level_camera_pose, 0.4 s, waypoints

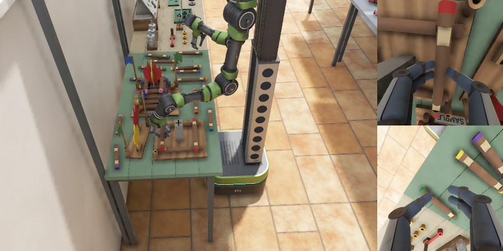R 19 1261 2075, 0 100 0, -70 0 -72, 30, tips 0 -24 145, 12 23 146, -12 23 146. L -197 1312 1247, 11 99 1, -99 11 -3, 18, tips 0 18 144, 12 -17 146, -12 -17 146. Base. Camera 2203, -3 71 71, 100 4 0
R505815769500600500430500428030t500500500i500500500m500500500 L451828562511599501401511497018t500500500i500500500m500500500 B500500500

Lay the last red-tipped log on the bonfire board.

R497816768500600500430500428030 L452831562511599501401511497003t500480491i500516494m500517493
